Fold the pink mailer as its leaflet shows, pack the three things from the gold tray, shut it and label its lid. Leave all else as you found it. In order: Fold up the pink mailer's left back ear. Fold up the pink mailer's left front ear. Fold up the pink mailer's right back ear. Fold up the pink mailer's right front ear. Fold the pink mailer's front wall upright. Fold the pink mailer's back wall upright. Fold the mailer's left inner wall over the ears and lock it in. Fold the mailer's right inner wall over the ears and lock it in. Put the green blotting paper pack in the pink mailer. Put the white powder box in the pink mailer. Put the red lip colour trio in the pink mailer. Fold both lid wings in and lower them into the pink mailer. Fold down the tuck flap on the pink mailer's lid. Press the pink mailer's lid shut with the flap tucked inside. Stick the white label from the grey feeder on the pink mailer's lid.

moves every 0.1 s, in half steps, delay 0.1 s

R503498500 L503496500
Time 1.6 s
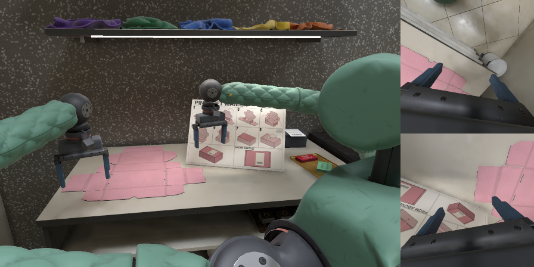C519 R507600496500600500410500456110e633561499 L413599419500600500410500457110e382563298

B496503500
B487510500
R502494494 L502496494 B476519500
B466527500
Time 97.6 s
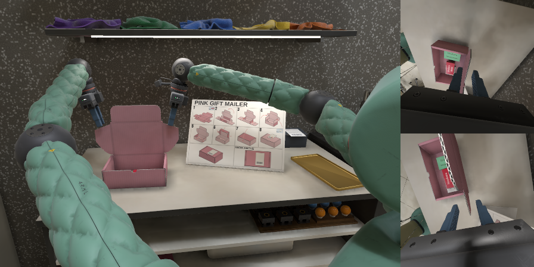C519 R466581502474597497492501600024e597554460 L400581496526597502491501600022e415558374

R498520496 L511520495e516514519
hold
hold
R500504500500502500500 L506502499500498500500
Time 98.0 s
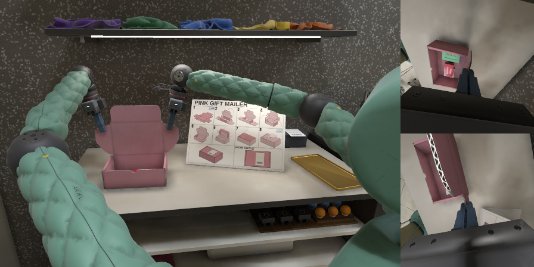C519 R465585501474597498493501600002e597555460 L401585495526597502490501599002e414558372

R501504498500512500500 L507502497500486500500
R500504493500526500500 L507502493500470500500
R499502487500546500500 L509502487500450500500
R497504483500564500500 L512502484502434501500
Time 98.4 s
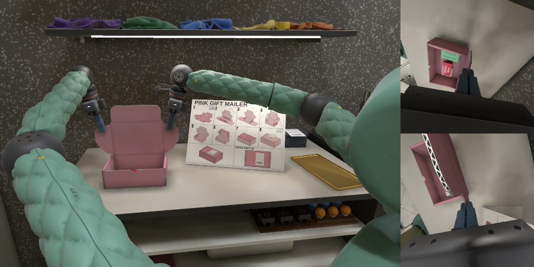C519 R465585500474597501507501600002e599553460 L401585494525597506474501597002e408559367

R494504481503576500500 L513502482503424500500e460508456
R492504480504578501500 L516502482506422499500e461502455
R491504479504578501500 L517502483506424499500e469502458
R489506477508578503500 L520504482508422499500e470504459
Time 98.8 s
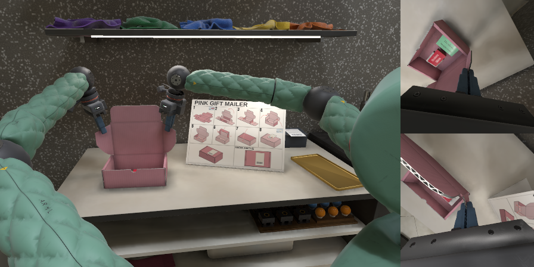C519 R464585497478596515553499585002e599547459 L403585491518596519431499573002e400559356

R488508476511578505500 L521504481514420495500e468506455
R489510475514578508500 L522506479519422494500e469506451
R489512475519572511500 L521508478523430492500e472504453
R490514473525564513500 L520512475527436490500
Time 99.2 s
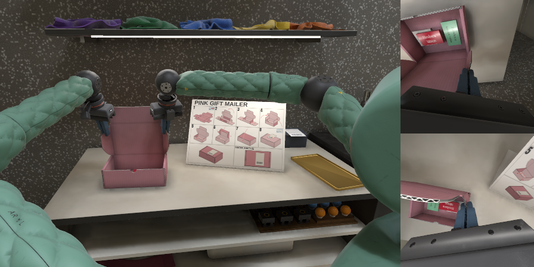C519 R461586491490592538594497534002e592537454 L407586486503592539401497515002e389557339

R492520470531550515500 L517516470534450490500
R497524466538536515500 L512522467542464493500
R501530464545518513500e472480485 L509528464547482497500
R507534463549506508500 L506530465549494503500
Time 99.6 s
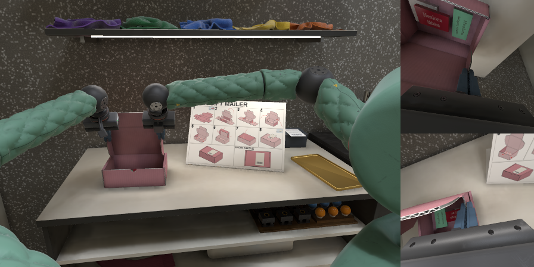C519 R459589485496580560600503503002e588532451 L410590481492580560401503483002e382561326

R509538467550500506500 L506534465550500506500
R508538471549498503500 L504534471547502507500
R509538477546498501500 L504536478546504508500
R507536483545500503500 L503536482543504509500
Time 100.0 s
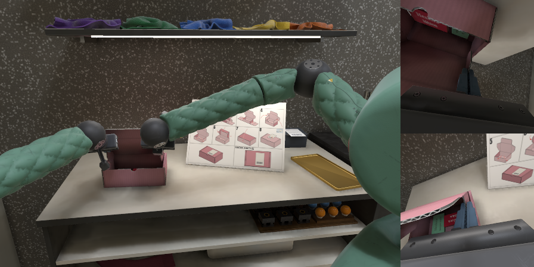C519 R460597478493551586600506504002e583527447 L410597474489551585402506484002e375575308

R507534487542500503500e438516487 L503534485540502506500e494586471
R505530489535500503500 L504528488535500503500e498576482
R506516492523502502500 L503516492520500502500e500546493
R505504496509502501500
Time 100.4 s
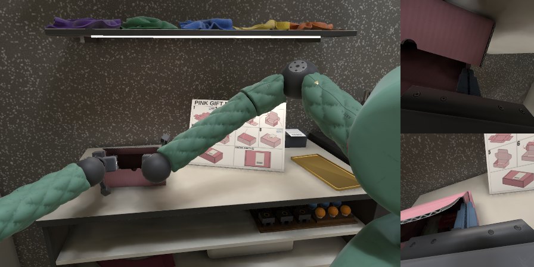C519 R460605475492523597600506507002e572527444 L411605471489522597401506487002e372592299

L503494500500500500500
hold
hold
hold
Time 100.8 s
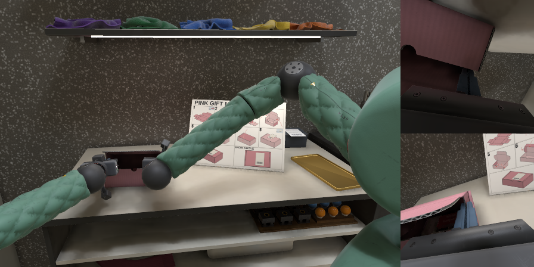C519 R461606475492519598600506507002e571528444 L411606470489519598401506487002e372594299

hold
R503486502487500498500 L500484503486500499500e501474516
R504474505474498496500 L501472506473502500500e501440526
R507466510466498493500e519502508 L503462510464504501500e507424535
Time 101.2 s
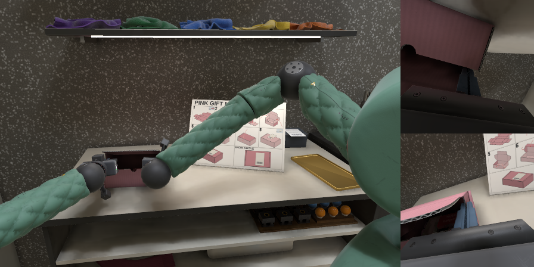C519 R460605475492523597600505507002e572527444 L410605471489523597401506488002e372592299

R506464512464496491514 L500462510463504503514
R505474511473496493500 L500472507473504503500
R505486504484496496512 L500480500485504504516
R511496481491492496500 L504482471489512515500
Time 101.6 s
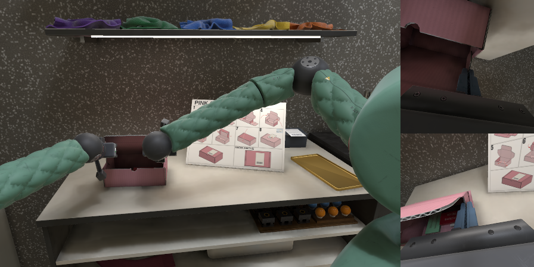C519 R461599477492547588600500509015e582525446 L410598473492547588400500491018e374574305

R521502464495484496493 L514470443487524528503
R538504475491460491500e576502518 L527454431484536540500
R549508503487438488495e625510528 L541444436482546549500
R542512538483428486500e635528531 L552438459480548552500
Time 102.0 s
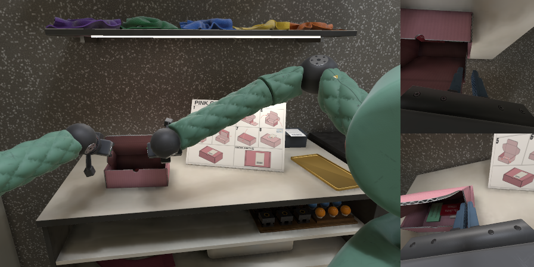C519 R465600473481552583597497525005e592523447 L412593463497554584402481508021e373568298

R523520561481424482500e616540527 L552436479478548551504
R508524565483432483500e578536519 L544448490481540543500
R499520556487446488500e535512506 L533460492485532534500
R495512548491454489500e513504502 L529462491488528531500
